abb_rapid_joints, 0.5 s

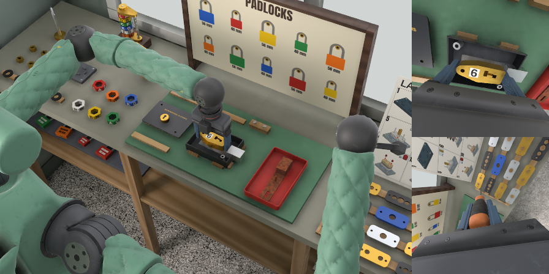R joints -33 85 69 110 90 -100 -108, 571 -698 281, 44 0 -90, -75 -55 -36, 29. L joints 92 6 -85 102 -88 94 -84, 603 -238 50, 0 0 -100, 0 -100 0, 92. Torso joints 457. Camera -283 -877 1361, 52 39 -76, 54 -84 -6
T_ROB_R: MoveAbsJ [-33.1,84.7,68.8,110.1,90.2,-99.8,-108.1], vmax, fine, tool0;
T_ROB_R: g_MoveTo 29.0;
T_ROB_L: MoveAbsJ [91.5,6.4,-85.3,102.4,-88.0,94.3,-84.0], vmax, fine, tool0;
T_ROB_L: g_MoveTo 91.6;
Set_torso [456.8];

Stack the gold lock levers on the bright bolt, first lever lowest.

T_ROB_R: g_MoveTo 0.9;
T_ROB_L: MoveAbsJ [90.6,6.5,-86.2,102.6,-89.1,93.5,-84.0], vmax, fine, tool0;
T_ROB_L: g_MoveTo 81.6;
